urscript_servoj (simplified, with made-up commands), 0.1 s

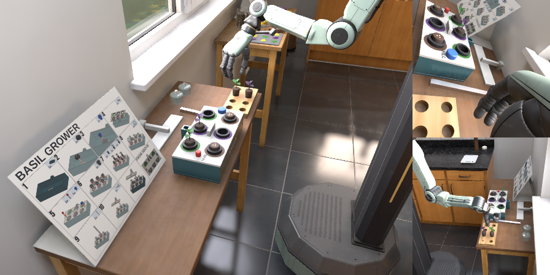R joints 18 12 88 35 -87 -71, 577 -32 138, 1 0 -100, 57 82 0, 50, tips 19 22 149, 31 90 150, 8 91 150, -13 48 79. Torso joints 822. Base. Camera 281 1179 730, 27 -75 -60, -94 -33 -1
servoj([0.3135, 0.2081, 1.5332, 0.6113, -1.5257, -1.2354])
rq_move(145)
set_thumb([0.019, 0.022, 0.149])
set_index([0.031, 0.090, 0.150])
set_middle([0.008, 0.091, 0.150])
set_ring([-0.013, 0.048, 0.079])
set_torso([0.822])
set_base([0.000, 0.000, 0.0000])

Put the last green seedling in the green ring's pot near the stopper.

servoj([0.3506, 0.2442, 1.4439, 0.6394, -1.5581, -1.3628])
set_middle([0.008, 0.090, 0.149])
set_ring([-0.013, 0.049, 0.080])
set_base([0.000, 0.000, -0.0004])
